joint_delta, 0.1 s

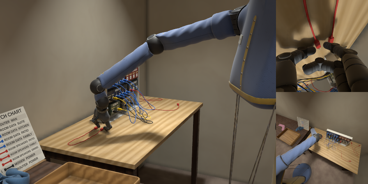R joints 72 43 -107 66 -73 -39 161, 824 -647 854, 8 -64 -76, 74 -48 48, 0, tips 0 -28 170, 15 12 178, -15 -25 119. Torso joints 917. Base. Camera 655 1443 1573, -3 -97 -23, -100 3 0

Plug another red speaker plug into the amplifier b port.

R495482507467481519503500t500501499i500500500m500500500 B500500500
